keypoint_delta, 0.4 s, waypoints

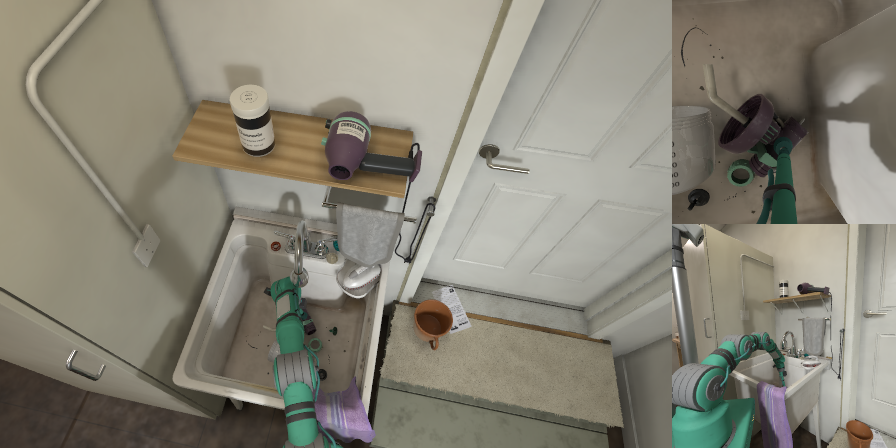R -113 1617 566, 14 99 7, 15 -9 98, 40. Camera 1661, 1 85 53, 100 -1 0

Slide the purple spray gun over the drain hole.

R498494494507501508503497508
